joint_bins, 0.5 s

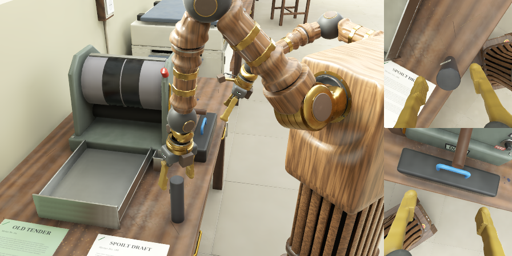R joints 99 8 67 91 80 48 -136, 500 77 152, 29 30 -91, 71 -70 0, 100. L joints 160 32 -41 137 36 1 -87, 259 444 156, 17 0 -99, 0 -100 0, 73. Torso joints 368. Camera -423 848 793, 71 -48 -51, -56 -83 0

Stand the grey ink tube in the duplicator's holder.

128 128 128 128 128 128 128 255 116 152 138 122 120 148 130 153 128
